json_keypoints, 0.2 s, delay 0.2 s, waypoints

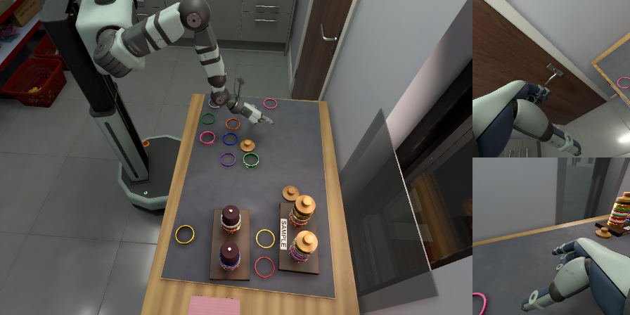R 561 -305 80, 66 33 -68, 45 -89 1, 59, tips 13 -9 103, 13 87 104, 6 37 62, -9 34 56. L 499 9 432, 0 0 -100, -100 0 0, 81, tips 13 10 103, 18 -89 104, 3 -89 105, -11 -90 102. Base. Camera 312 -1023 893, 11 55 -83, 98 -18 1
{"right": {"points": [482.1, -344.6, 161.2, 543.5, -270.1, 79.8, 579.1, -340.2, 80.4], "thumb": [13.1, -9.0, 103.5], "index": [12.9, 87.3, 104.4], "middle": [5.5, 36.9, 62.2], "ring": [-8.6, 34.0, 55.7]}, "left": {"points": [499.2, 9.0, 551.9, 448.7, 9.2, 432.0, 549.3, 9.3, 431.8], "thumb": [12.6, 10.3, 103.3], "index": [17.7, -89.0, 104.3], "middle": [3.4, -89.5, 105.3], "ring": [-10.6, -90.1, 102.1]}, "base": [0.0, 0.0, 0.000]}

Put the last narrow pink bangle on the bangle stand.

{"right": {"points": [508.7, -290.9, 143.5, 571.7, -218.3, 61.6, 605.7, -289.1, 62.7], "thumb": [13.2, -9.2, 103.4], "index": [12.9, 87.6, 104.2], "middle": [5.5, 36.9, 62.3], "ring": [-8.6, 34.0, 55.0]}, "left": {"points": [499.1, 8.5, 551.8, 448.7, 8.6, 431.8, 549.3, 8.6, 431.8]}, "base": [0.2, 0.2, 0.000]}
